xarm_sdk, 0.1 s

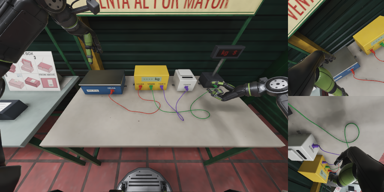R 521 -382 990, 71 70 -4, -13 8 -99, 15, tips 15 26 125, 15 68 125, 6 44 74, -10 41 66, -21 39 60. L 545 220 1159, 0 0 -100, -100 0 0, 96, tips 15 12 123, 21 -106 124, 4 -106 125, -13 -107 122, -28 -104 102. Base. Camera 103 -1 1342, 70 0 -71, 0 -100 0
right.set_servo_cartesian([521.4, -381.7, 990.1, -92.4, 8.7, -45.9])
right.set_gripper_position(132)
right.move_thumb(15.1, 25.9, 124.6)
right.move_index(15.2, 68.3, 125.0)
right.move_middle(6.4, 43.5, 74.2)
right.move_ring(-9.8, 40.5, 66.0)
right.move_little(-21.4, 38.9, 59.7)
left.set_servo_cartesian([544.8, 220.3, 1158.7, 179.9, 0.1, -90.0])
left.set_gripper_position(850)
left.move_thumb(15.1, 12.0, 123.1)
left.move_index(21.1, -105.6, 124.2)
left.move_middle(4.0, -106.2, 125.3)
left.move_ring(-12.5, -106.9, 121.5)
left.move_little(-28.1, -104.4, 102.2)
base.move(0.0, 0.0, 0.0)

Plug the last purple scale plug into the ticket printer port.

finish()
